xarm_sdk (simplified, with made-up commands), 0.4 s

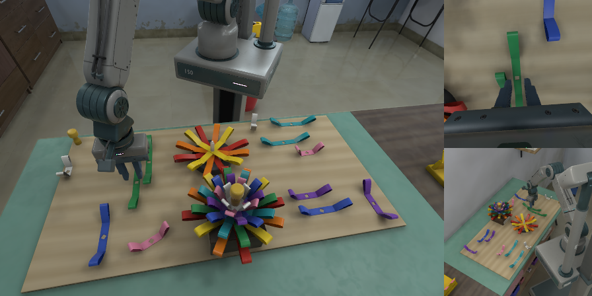R 611 -9 48, 0 0 -100, 52 -85 0, 23. Base. Camera 866 318 545, -64 -22 -74, -36 93 4
arm.set_servo_cartesian([610.9, -8.7, 47.9, 179.9, -0.1, 31.6])
arm.set_gripper_position(177)
base.move(0.0, 0.0, 0.0)

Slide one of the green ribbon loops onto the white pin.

arm.set_servo_cartesian([610.9, -8.0, 21.0, 179.9, -0.1, 31.7])
base.move(-0.1, 0.0, 0.0)
